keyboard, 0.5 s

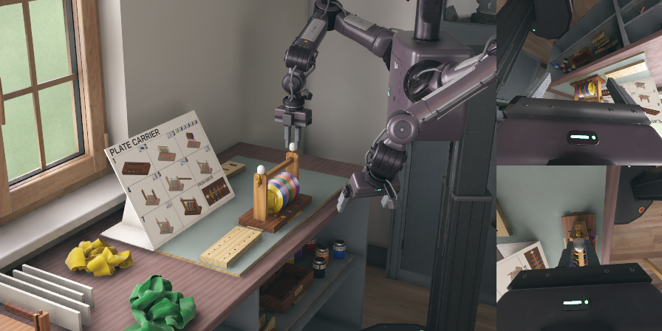R 146 760 2136, 0 100 0, 87 -1 -50, 21. L 292 733 1614, -14 82 55, -97 0 -25, 110. Base. Camera 973, 0 36 93, 100 0 0

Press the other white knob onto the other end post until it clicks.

R> d1 f17 w1 x9
